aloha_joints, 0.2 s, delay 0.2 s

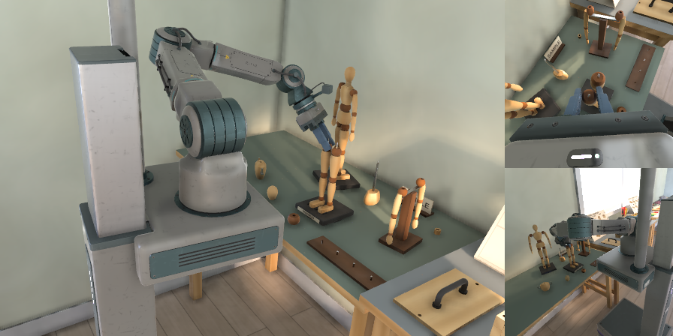R joints -92 75 -79 111 50 46 50, 505 204 221, 38 -48 -79, -78 -62 0, 27. Torso joints 582. Base. Camera -261 -812 703, 41 81 -41, 90 -44 4
[-1.609, 1.309, -1.379, 1.943, 0.881, 0.803, 0.880, 0.25, 0.582, 0.000, 0.000, 0.000]

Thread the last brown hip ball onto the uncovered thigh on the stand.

[-1.609, 1.310, -1.379, 1.942, 0.881, 0.804, 0.881, 0.39, 0.582, 0.000, 0.000, 0.000]
